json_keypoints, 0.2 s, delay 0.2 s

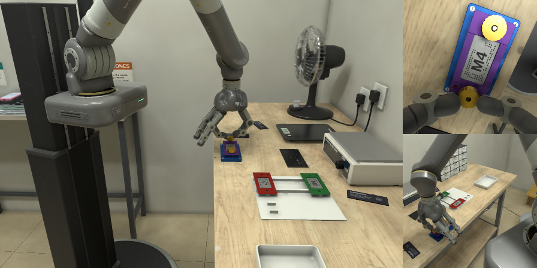R 445 205 46, 0 0 -100, -83 -56 0, 17, tips 0 -23 158, 30 111 168, 0 18 160, -30 111 167. Camera 705 -758 459, -33 87 -38, 94 35 -1
{"arm": {"points": [445.3, 205.5, 165.9, 460.2, 215.8, 45.8, 429.7, 194.9, 45.9], "thumb": [0.0, -22.6, 158.2], "index": [30.3, 110.9, 167.6], "middle": [0.0, 17.7, 160.2], "ring": [-30.3, 110.9, 167.4]}}

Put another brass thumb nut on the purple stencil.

{"arm": {"points": [445.6, 205.7, 161.1, 456.2, 207.1, 41.1, 434.1, 204.3, 41.2], "thumb": [0.0, -20.5, 157.3], "index": [30.3, 110.8, 167.6], "middle": [0.0, 14.3, 158.7], "ring": [-30.3, 110.9, 167.5]}}
